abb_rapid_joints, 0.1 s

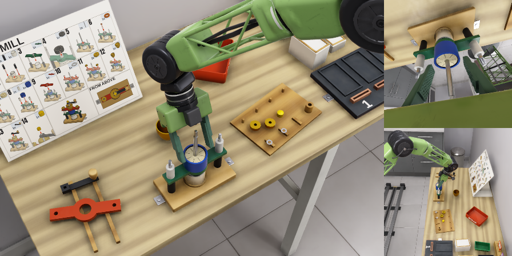R joints -4 50 83 14 69 24, 896 112 130, -38 19 -91, -46 -89 0, 66. Torso joints 664. Base. Camera 576 704 1099, 30 -53 -79, -87 -50 1
MoveAbsJ [-4.0,50.4,82.6,13.6,69.4,23.9], vmax, fine, tool0;
g_MoveTo 66.3;
Set_torso [663.6];
Set_base [0.0,0.0,0.0];

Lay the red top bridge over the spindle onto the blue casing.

MoveAbsJ [-4.0,48.5,81.6,13.4,72.2,24.6], vmax, fine, tool0;
Set_base [0.1,0.0,0.0];
